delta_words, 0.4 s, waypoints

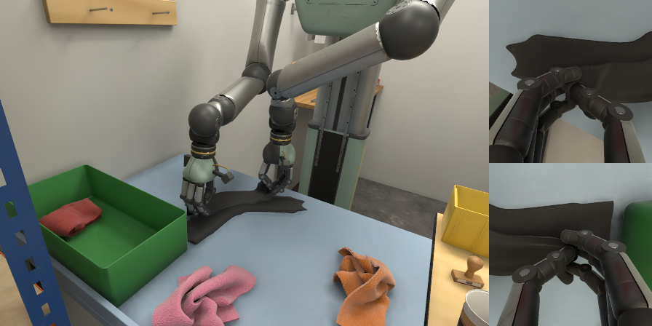R -92 452 646, -5 100 -8, -56 -9 -82, 0, tips 0 -3 142, 23 -2 143, 0 13 148, -23 -1 143. L 115 451 766, 0 100 0, -100 0 -1, 0, tips 0 8 143, 23 3 143, 0 -10 148, -23 2 143. Base. Camera 506, 2 44 90, 100 -5 0

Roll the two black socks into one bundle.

R right 12 down 18 near 17 tipaway 2 tipright 1 open 1t500509495i500500500m500486495r500501500 L right 8 down 19 near 20 tipaway 0 close 1t500490496i500500500m500514495r500501500 B500500500
